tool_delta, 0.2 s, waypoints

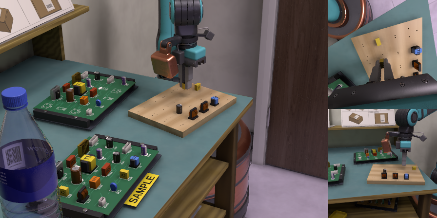R 53 682 1456, 0 100 -1, 75 0 -66, 10. Camera 1582, -1 46 89, 100 2 0

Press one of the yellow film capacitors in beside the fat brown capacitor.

R433454479501500534490
